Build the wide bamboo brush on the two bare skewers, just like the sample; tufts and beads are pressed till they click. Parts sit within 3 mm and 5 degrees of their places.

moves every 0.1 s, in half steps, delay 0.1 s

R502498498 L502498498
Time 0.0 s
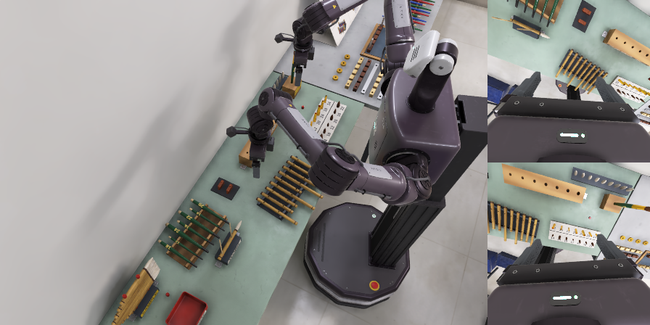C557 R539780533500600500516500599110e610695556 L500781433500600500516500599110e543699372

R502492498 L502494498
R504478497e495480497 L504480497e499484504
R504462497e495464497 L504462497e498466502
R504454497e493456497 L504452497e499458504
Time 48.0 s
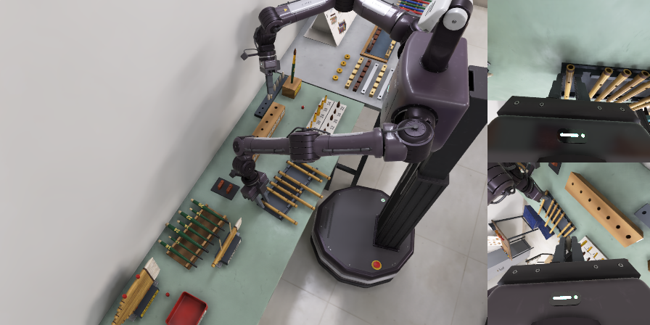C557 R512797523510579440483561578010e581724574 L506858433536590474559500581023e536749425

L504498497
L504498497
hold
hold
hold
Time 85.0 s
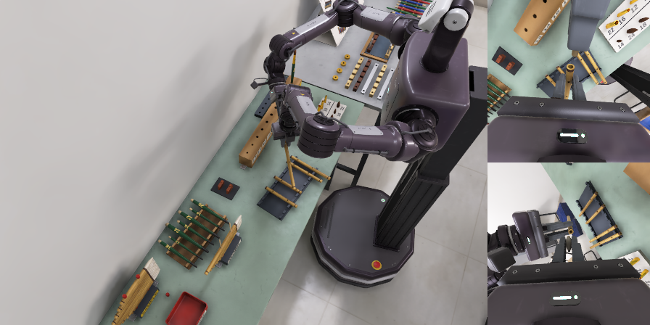C557 R523800489514553416487585552010e584743577 L526813473499600508598500519013e539708403

R504502497 L503494504
L502496502500502500500
L502498500
hold
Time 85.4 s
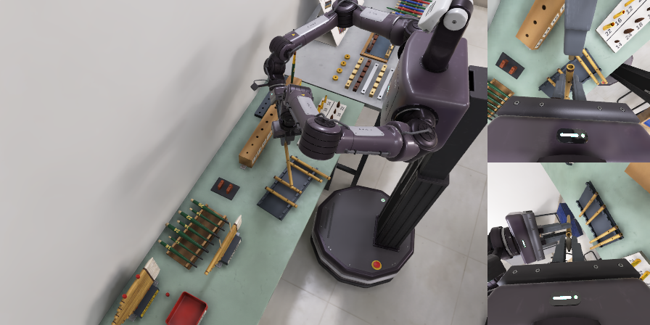C557 R523801488513553416487585552010e584744577 L526811474498599510599500516013e539707401

hold
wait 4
R503500495
R506504491
R507510484
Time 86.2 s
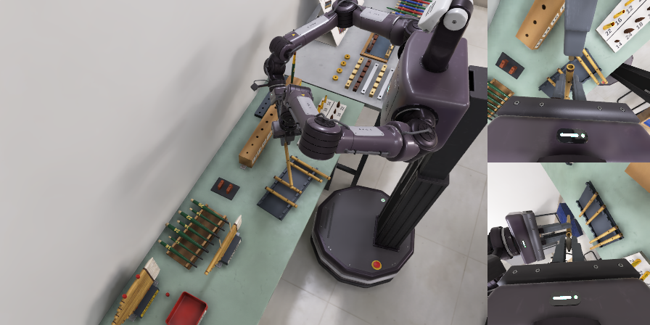C557 R523801487513553416487585552010e584744577 L526812473498599510599500516013e539707401

R506512480
R505508483
R505506487
hold
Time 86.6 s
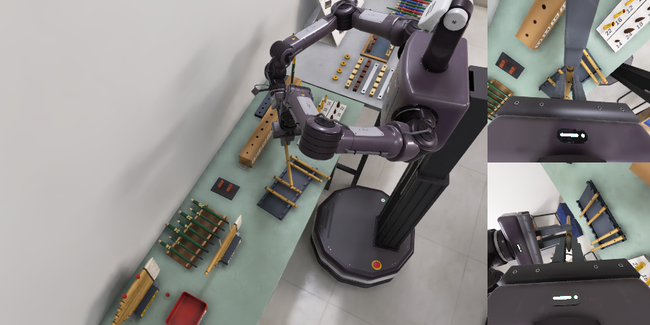C557 R524804484513553416487585552010e583746575 L526812473498599510599500516013e539707401

hold
hold
R506504491 L501494506502498500500
R509508484 L498490513504498501500
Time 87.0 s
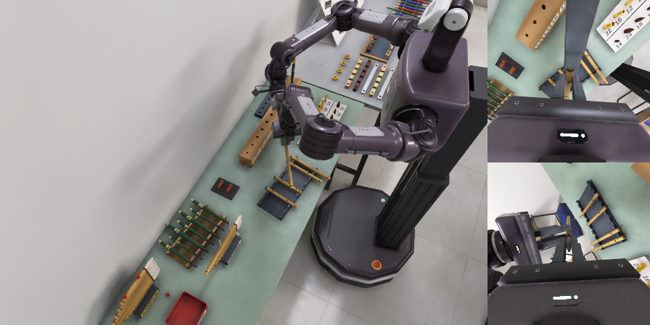C557 R524804483513553416487585552010e583747575 L526811474498599510599500516013e539707401

R511508484 L497488515505500503500
R515510481500498498500 L496482523507502503500
R515510481 L496482523509502502500
hold
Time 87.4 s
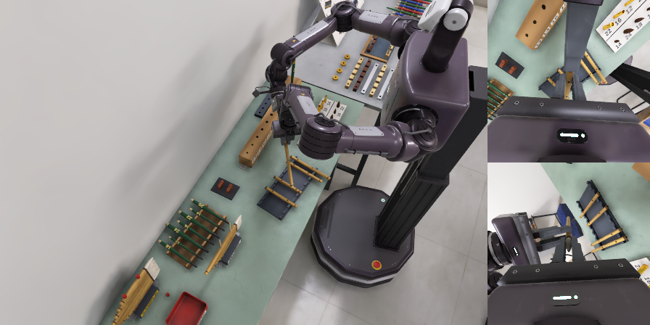C557 R524804482513553416487585552010e583747575 L526811474499599510599500516013e539707402

hold
R508506488500498500500 L500492508504500501500
R503502493500500500512 L502500498500498500500
R503500495 L501500496
hold
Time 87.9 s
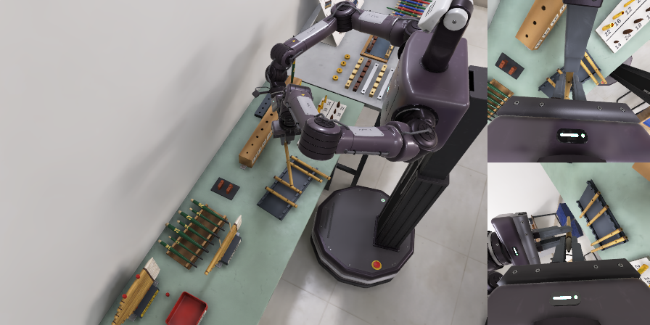C557 R524805482513553416488585552010e583748575 L526812474499599510599500517013e539708401

hold
hold
hold
R501498504 L504500499
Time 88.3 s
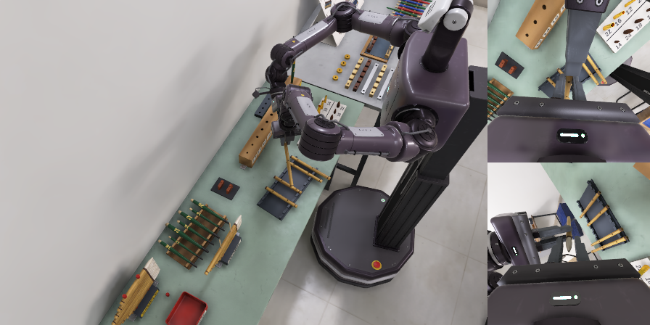C557 R524805482513553416488585552022e583748575 L525811474499599510599500517013e539707401

R499490515 L503502495
R496480531 L502504487498502500500e500496502
R494470560504502499500 L489504465492506500500e502492500
R491468587510504498500 L474502442485510499500e503496495
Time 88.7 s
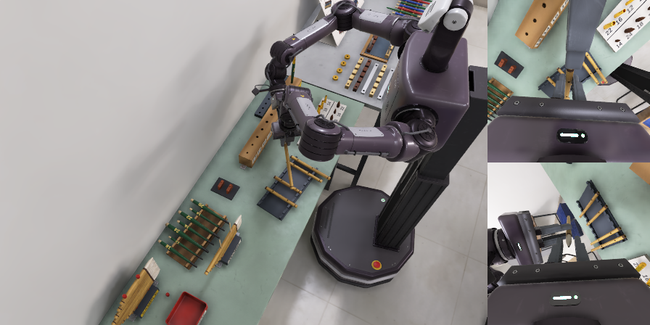C557 R523802487513553416488585552022e585744577 L525812471499600509599500516013e540706401

R493484607521508492500 L455498417477518498500e500506492
R495504617532512487500 L437494398471524498500e499500504
R496520621540516486500 L429492388467526498500e500486520
R498530625544520485500 L424490385465526501500
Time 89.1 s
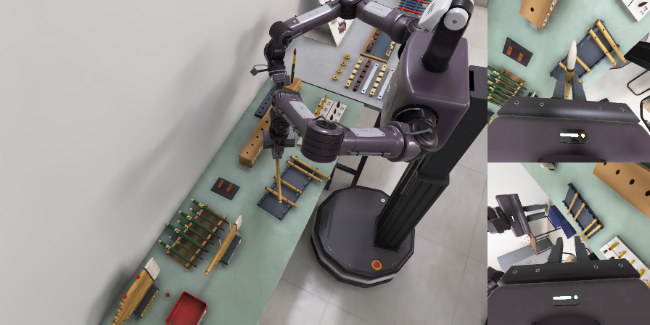C557 R522800511511567427498574567022e588734582 L513812452500600491600500501013e540705400

R499534629546524487500 L422488385466526503500
R497532629547526491500e500466498 L420488387470528504500e495506513
R499532629547526493500e497458496 L423492389475528505500e497512496
R498530631547528493500e497466495 L422496387481528506500e496520482
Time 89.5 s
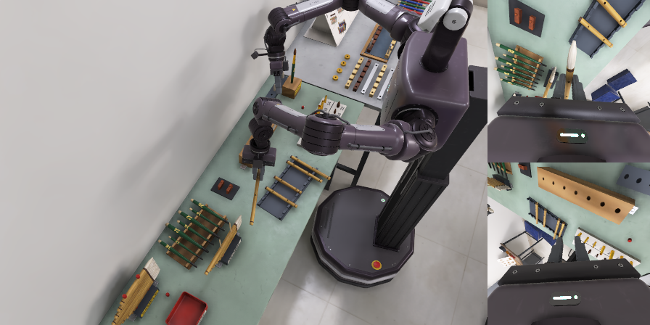C557 R521808540507587451519547586022e590726583 L495810428494595469598499480013e540705401

R497528629546528495500e495482495 L421500389485528507500e496532470
R497530627545528499500e495492495 L422506393487526507500e496546462
R498534621541528502500e495500497 L433516407491522504500e499550464
R498540611537526503500 L447524427496518503500e498546472
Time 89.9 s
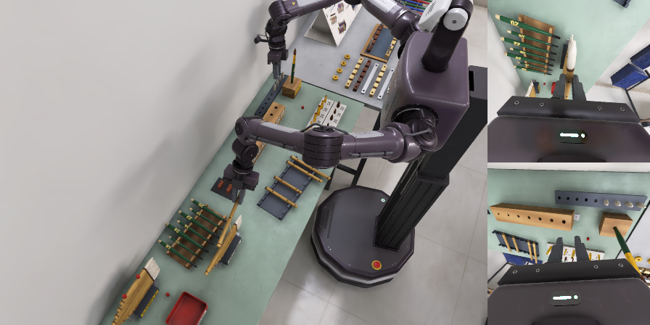C557 R520814568503598482539516591022e591723584 L477811405484591461592500461013e540713392

R500558582529520502500 L467524456498512502500e497540484
R502576551519512502500 L485518478498506502500e497528495
R503590524 L496508493e496514503
R501588506 Le497508505
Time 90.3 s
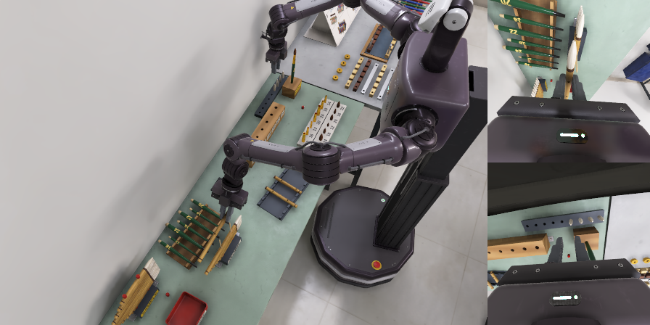C557 R520826584501600499550501586022e589727583 L471816396480590461589500454013e540718389

R502566500
R504538499
R504518497
R504508497
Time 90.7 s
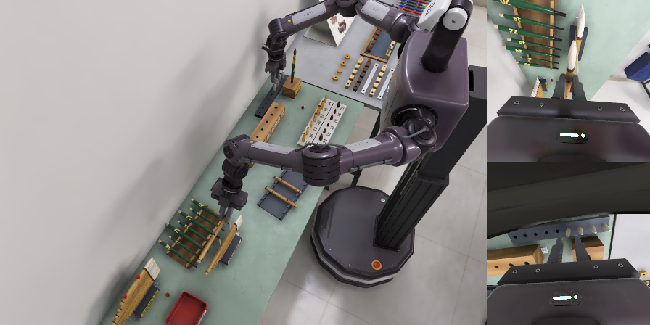C557 R520841585500600500551500586022e586736580 L470816396480590461589500454013e540718388

hold
hold
hold
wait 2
L504498501
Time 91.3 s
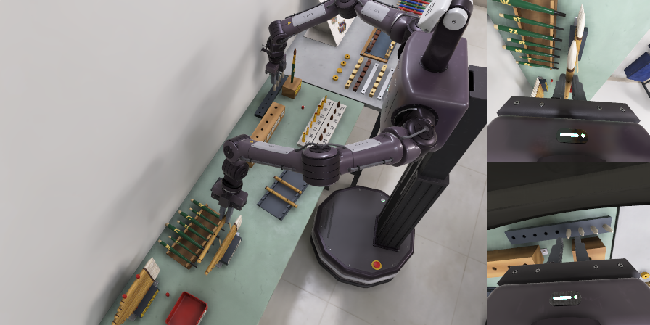C557 R520842584500600500551500586022e586736580 L471816396480590461589500454013e540718388

hold
hold
hold
L509500496
L517500493502502500500
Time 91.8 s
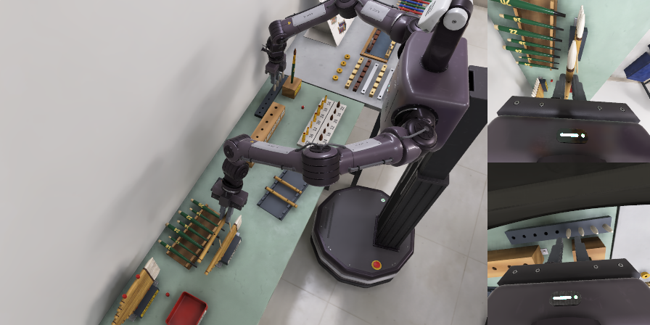C557 R520842584500600500551500586022e586736580 L471816396480590461589500454013e540718388

L518502490e503514485
L518506490500500500500e504516487
L515510493e498514498
L506510499e495514505
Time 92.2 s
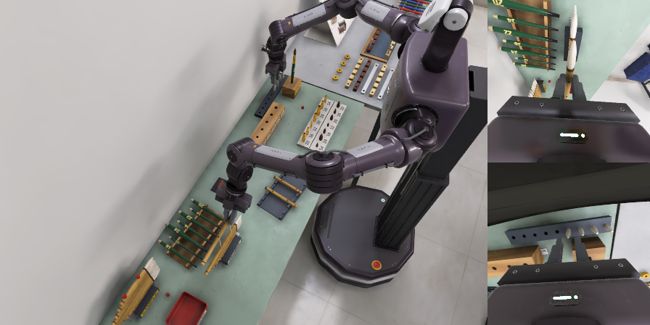C557 R520842584500600500551500586022e586736580 L474817394480590462589500454013e542720384

L504510501e492514510
L504510499e492508512
L502508500
L502504500
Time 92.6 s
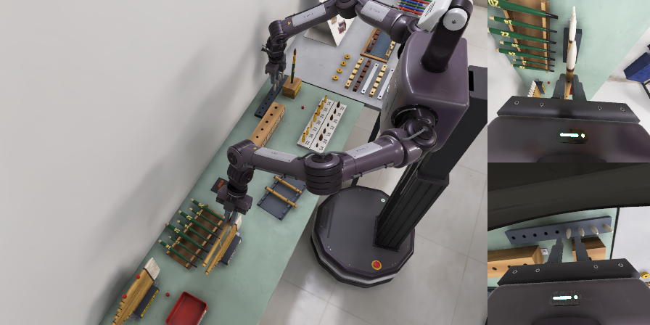C557 R520842584500600500551500586022e586736580 L474820394480590462589500454013e542721384

hold
hold
L504510499
R504500499 L504526501498500500500e492528510
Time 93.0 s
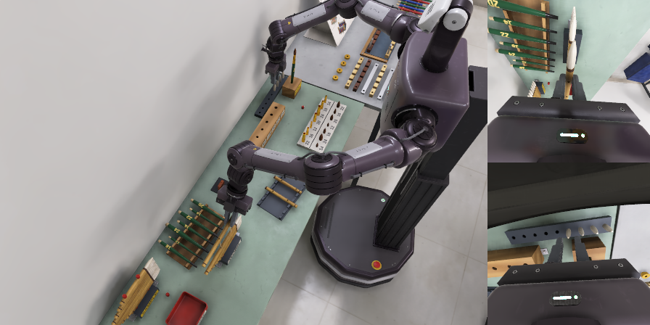C557 R520842584500600500551500586022e586736580 L474821394480590462589500454013e542722384

R504510499502502500500 L502544502496500501500e491540514
R504524499 L502556500496500503500
R502540500 L502554500496500503500
R504552499 L504544501
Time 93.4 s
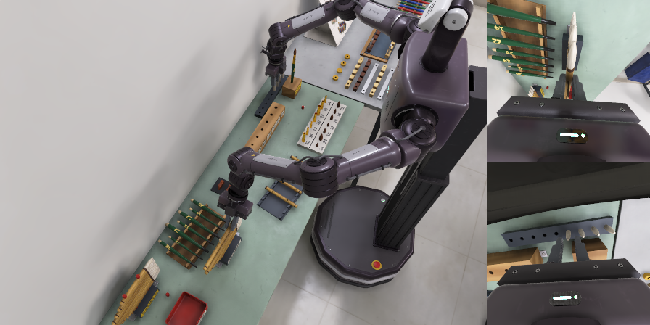C557 R520847584501600501551499586022e585740579 L474833394479589459589500454013e540730387

R504546499 L504528501
R504530499 L504514499e500526502
R504512499
R504502499500500502500
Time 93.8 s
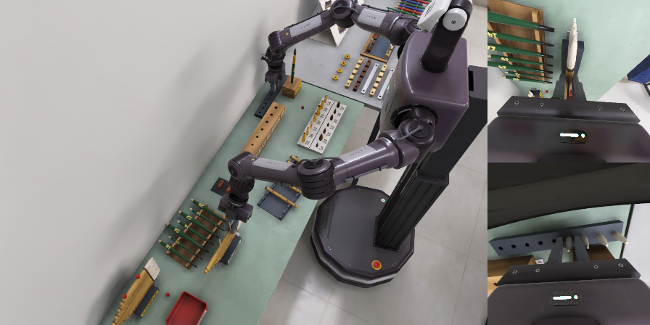C557 R520855584500600500551499586022e584745576 L475837394479589459589500454013e540734387

hold
R504498501500500500478 L502498502500500500510
hold
hold
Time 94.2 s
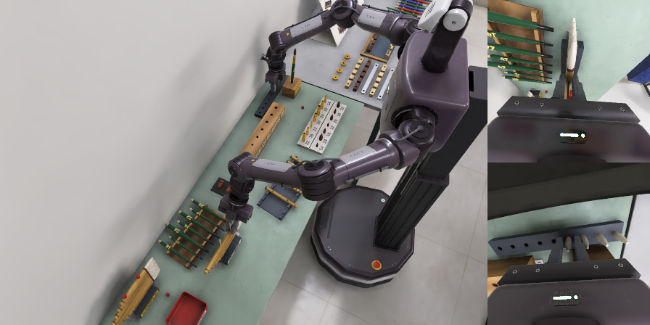C557 R520855584500600500551500586022e584745577 L474837395479589459589500454013e540734387

hold
hold
hold
hold
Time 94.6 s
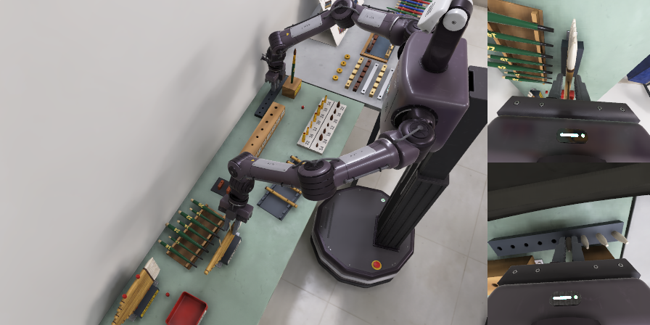C557 R520855584500600500551500586010e584745577 L474837395479589459589500454023e540734387

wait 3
R504482499 L502480500
R504462499 L502456500
R502430500 L504422499
R502404500 L506398501
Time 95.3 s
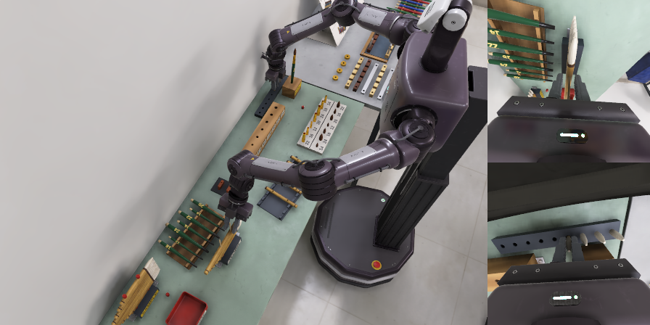C557 R520850584500600501551500586010e586740580 L474831395479589459589500454023e541729384

R504388499 L512392510500494500500
R505384497e511442512 L521402524500488500500e499448515
R502388489498498498500e505444503 L541432551500476500500e486446544
R499400476496496499500e499454496 L560462578500464498500e478448572
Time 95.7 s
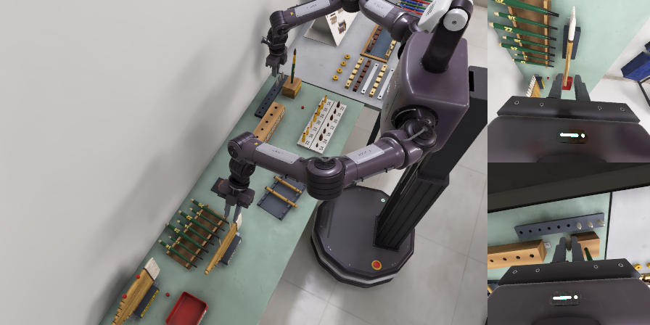C557 R520825584499600500551500586010e591727584 L478809398481589458592501460023e542718385

R494424448491490498500e491466487 L574484593500456498500e474450595
R490442420487484498500e479466478 L580494602500452500500e478456604
R490458398483482497500e474474473 L584500606500450500500e484468603
R490466388479478498500e472486471 L586502605502450500500e490476602
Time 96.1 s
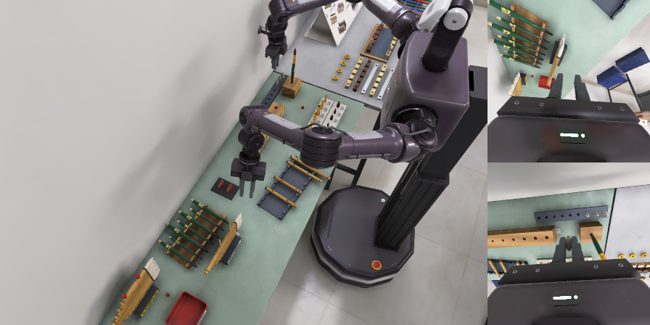C557 R518809571501600493543506590010e589719581 L494806420496589455600501492023e539707404

R491474394476474501500 L584510604502450500500e498480600
R493474404472472502500 L582522604502452498500e499494598
R495478415468468502500 L578536603502454500500e496514584
R493480422466466505500 L575548601502454500500e494534573
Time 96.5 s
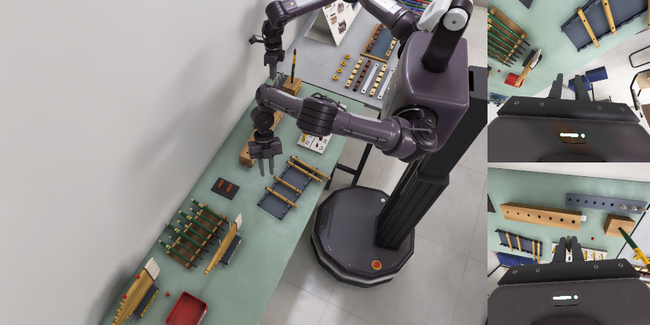C557 R516803548504597474524524594010e585718578 L512809442513589456596501529023e539705424

R493480424467466507500 L575556599502454500500e492550561
R495478424465466509500 L574558597502456500500e491562549
R496478427465470511500 L574558595502456500500e492568542
R497480435470474512500 L574558593502456502500e496570540
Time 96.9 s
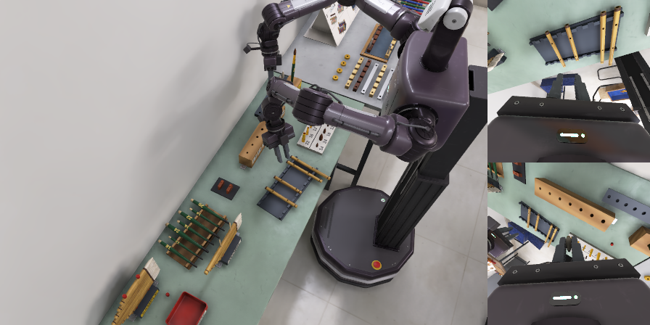C557 R513799532508587452498549587010e582720575 L528821464526589464581500559023e537717435

R498486451477480509500 L566562585502460502500e502570538
R500492469485488505500 L555568571502468500500e504568540
R501494484493496504500 L533574544502478500500e509564535
L516574521502488502500e507560527
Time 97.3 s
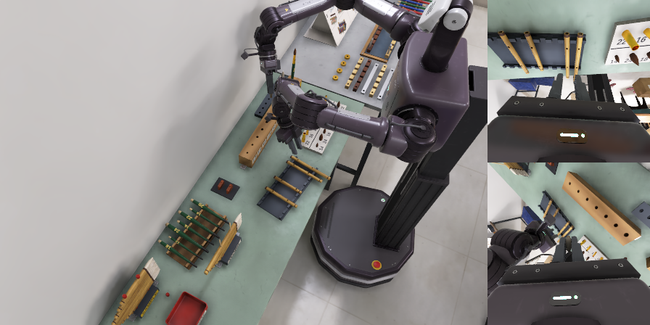C557 R512796523510579440483561578010e581722574 L541836482535590473561500579023e538732443

R504500497500500500500 L507560507e508552519
R504498497 L504538499e508536509
L501518496
hold
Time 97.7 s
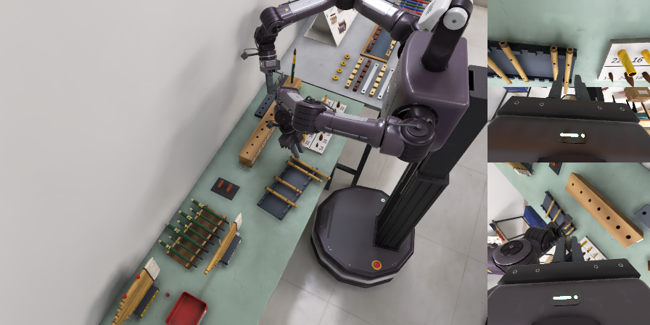C557 R512796523510579440483561577010e581722575 L543848483535590474559500581023e539739445

hold
hold
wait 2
R503500495 L501498494
hold
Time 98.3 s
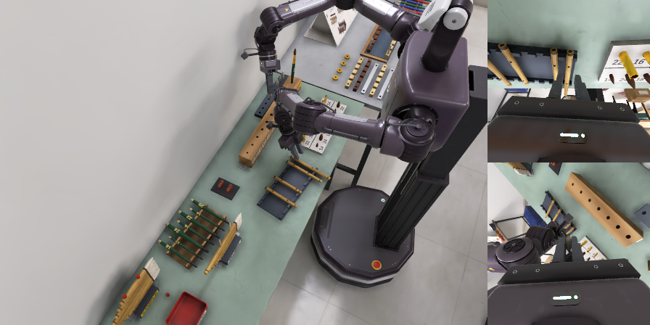C557 R512796523510579440483561577010e581722575 L543848483535590474559500581023e539739445

hold
R503498495
hold
L504500497
L504508497
L504518497
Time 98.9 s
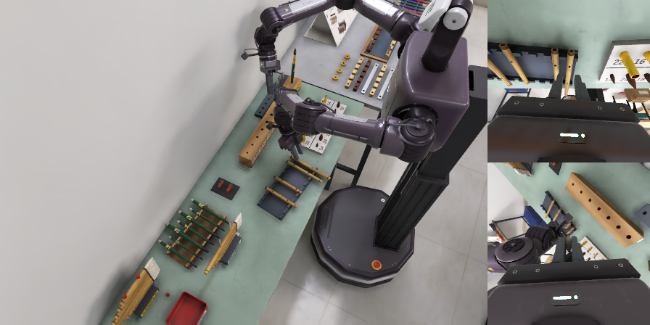C557 R512797523510579440483561577010e581722575 L543848483535590474559500581023e539740444

L504532497
L502542498
L502536498500500500500
L502522498
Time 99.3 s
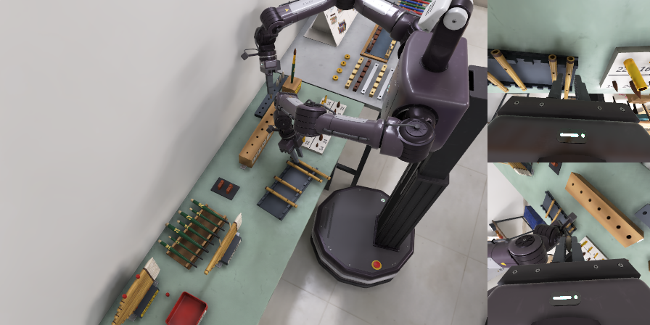C557 R512797523510579440483561577010e581722575 L543854483535590474559500581023e541744446

L501510496
hold
hold
L502498498500500500478
hold
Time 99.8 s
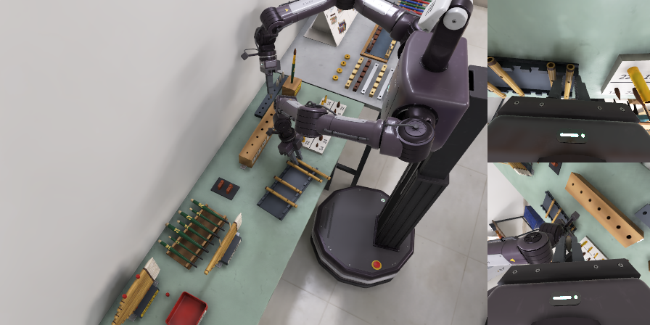C557 R512797523510579440483561577010e581722575 L543858483535590474559500581023e542747448

L504498497
hold
hold
hold
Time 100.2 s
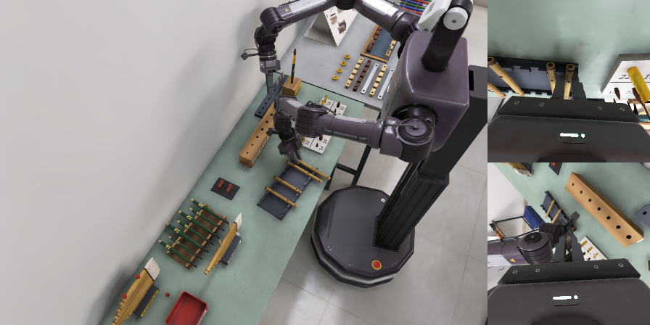C557 R512797523510579440483561577010e581722575 L543858483536590474559500581013e542747448

hold
hold
L502482498
L501462496
L498436492503504504500
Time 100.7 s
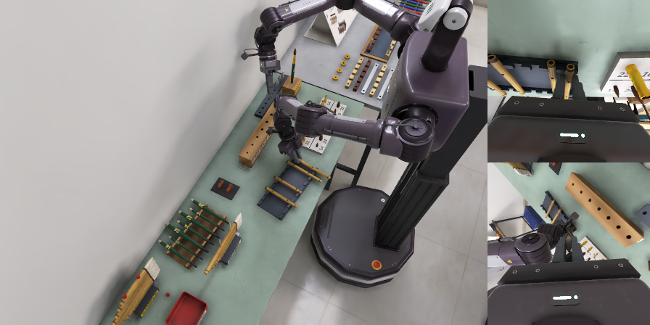C557 R512797523510579440483561577010e581722575 L543855483535590474559500581013e542746447

R503498493 L494418491505512507500e480434471
R508498480496500499500 L483416485511524512500e482424463
R517496462487500498500 L475424478516534517500e487422454
R527496433477500496500 L469428478520542518500
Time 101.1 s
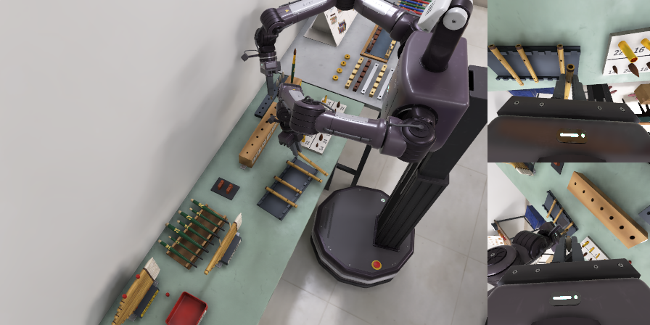C557 R514796519510576436484565575010e582724576 L539837480522595477572500570013e536728436

R535496409466500494500 L465432478524546520500
R537500399464500493500 L465434476528546519500
R535504401468500494500 L467434478530546516500
R528512415479500498500 L469438480529544513500
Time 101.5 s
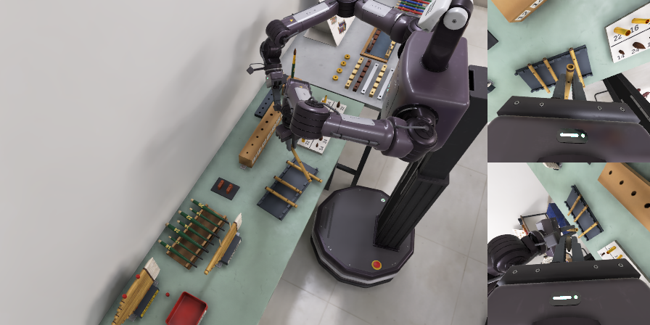C557 R520796501513560421486580559010e584734578 L532823477505599490590500544013e535716423

R518518435490502500500 L474444483526540509500e518460417
R512516459496500499500 L482458489520528506500
R508512478 L491474494513516504500
R504506491 L495486497506510501500
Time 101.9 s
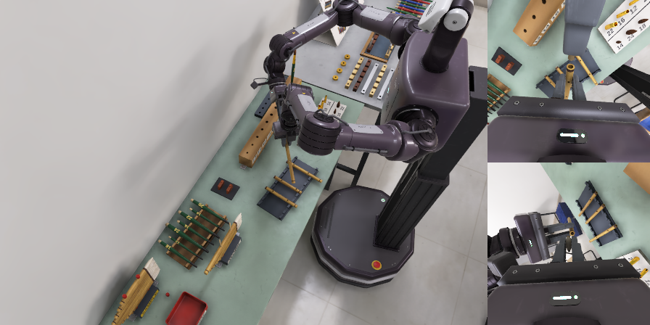C557 R523800488514554417487584552010e584743577 L526812473498600509598500519013e539706403

R502502498
R502500500
hold
hold
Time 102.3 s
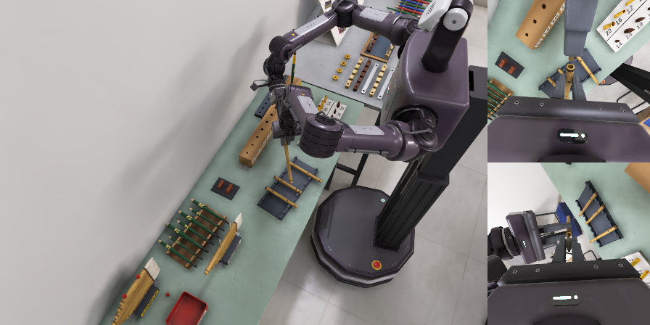C557 R523801488514554417487584552010e583743576 L526812473498600510599500517013e540706402

hold
hold
hold
R502498502
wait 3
R505502495
